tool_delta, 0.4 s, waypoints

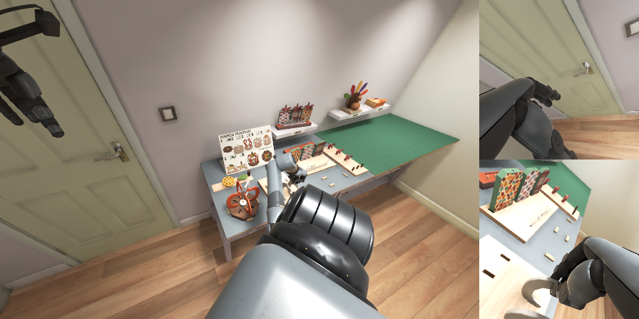R 302 669 594, 1 100 0, 92 0 39, 0, tips 17 40 123, 24 56 124, 6 55 124, -13 40 62. L -390 153 294, 0 100 0, 81 0 -59, 96, tips 17 13 122, 29 -106 123, 6 -107 125, -18 -107 121. Camera 814, 0 65 76, 100 0 0

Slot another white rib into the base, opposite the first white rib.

R500500478500500498500t506535480i498479490m500483490r500500496 L500500500
